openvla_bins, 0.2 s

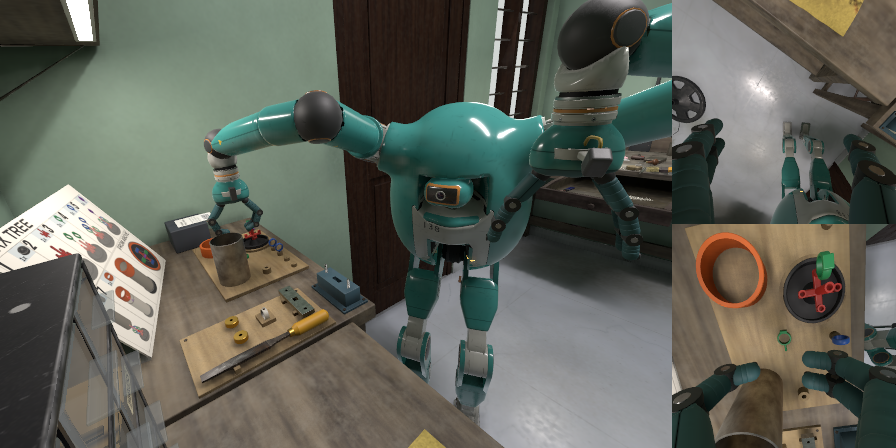R -262 22 846, 8 92 38, 88 -24 41, 40, tips 0 -32 132, 12 25 130, -12 25 130. L 294 19 414, 8 92 38, -91 -9 40, 126, tips 0 75 145, 12 -74 147, -12 -74 147. Base. Camera 415, -8 -92 -38

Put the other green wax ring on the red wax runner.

129 136 132 128 126 127 70 128 128 128 128 128 128 128 128 128 128 128 128 128 128 128 255 128 128 128 128 128 128 128 128 128 128 128 128
